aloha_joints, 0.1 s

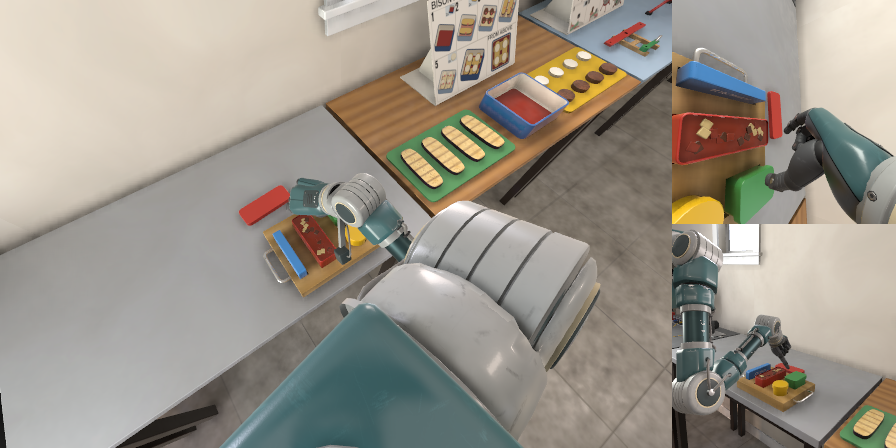R joints -23 17 12 134 24 -65 -47, 391 -256 107, 33 -38 -86, 77 64 1, 48, tips 15 3 124, 15 89 125, 6 43 74, -10 40 66, -22 40 59. Torso joints 846. Base. Camera 96 -49 688, 33 -33 -88, -70 -71 0
[-0.402, 0.296, 0.207, 2.337, 0.416, -1.138, -0.813, 0.50, 0.015, 0.003, 0.124, 0.015, 0.089, 0.125, 0.006, 0.043, 0.074, -0.010, 0.040, 0.066, -0.022, 0.040, 0.059, 0.846, 0.000, 0.000, 0.000]

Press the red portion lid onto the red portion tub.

[-0.281, 0.212, 0.101, 2.286, 0.159, -1.197, -0.645, 0.50, 0.015, 0.004, 0.124, 0.015, 0.090, 0.125, 0.006, 0.044, 0.073, -0.010, 0.040, 0.066, -0.021, 0.039, 0.060, 0.846, 0.000, 0.000, 0.000]
